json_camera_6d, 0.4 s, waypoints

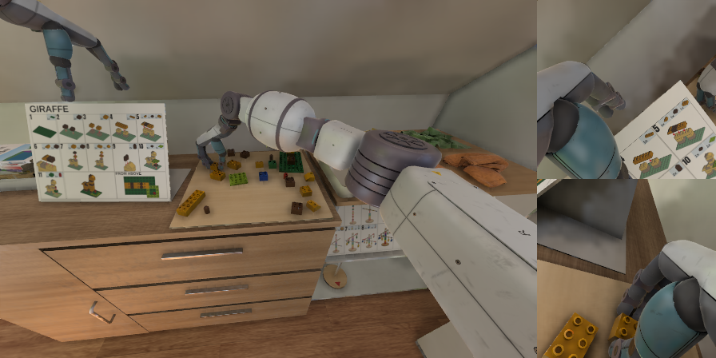R -213 -58 705, 0 80 59, -96 -18 23, 29, tips 21 31 153, 30 80 155, 6 80 155. L -437 -232 457, 0 80 59, -20 58 -79, 119, tips 21 14 152, 30 -130 154, 6 -130 154. Base. Camera 1252, 0 -80 -59
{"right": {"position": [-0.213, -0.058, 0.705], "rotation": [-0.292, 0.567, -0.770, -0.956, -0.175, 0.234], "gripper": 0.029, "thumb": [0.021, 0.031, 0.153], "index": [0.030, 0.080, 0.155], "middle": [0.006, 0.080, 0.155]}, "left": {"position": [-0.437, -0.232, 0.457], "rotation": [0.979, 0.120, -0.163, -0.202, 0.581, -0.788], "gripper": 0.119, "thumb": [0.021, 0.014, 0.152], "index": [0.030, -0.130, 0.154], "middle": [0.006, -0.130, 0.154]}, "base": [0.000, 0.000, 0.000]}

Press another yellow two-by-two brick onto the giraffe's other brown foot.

{"right": {"position": [-0.213, -0.058, 0.706], "rotation": [-0.292, 0.567, -0.770, -0.956, -0.175, 0.234], "gripper": 0.011, "thumb": [0.024, 0.062, 0.144], "index": [0.029, 0.062, 0.149], "middle": [0.006, 0.072, 0.151]}, "left": {"position": [-0.437, -0.232, 0.457], "rotation": [0.979, 0.120, -0.163, -0.202, 0.581, -0.788], "gripper": 0.119, "thumb": [0.021, 0.014, 0.152], "index": [0.030, -0.130, 0.154], "middle": [0.006, -0.130, 0.154]}, "base": [0.000, 0.000, 0.000]}
